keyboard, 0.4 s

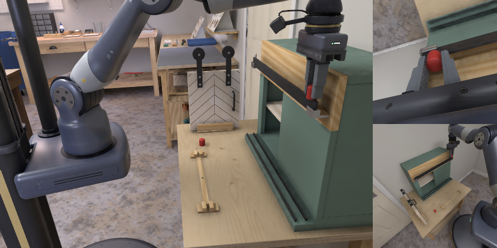R 261 198 586, 0 100 0, -6 0 100, 23. Base. Camera 561, -2 41 91, 100 5 0

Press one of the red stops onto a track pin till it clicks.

> r6 x23
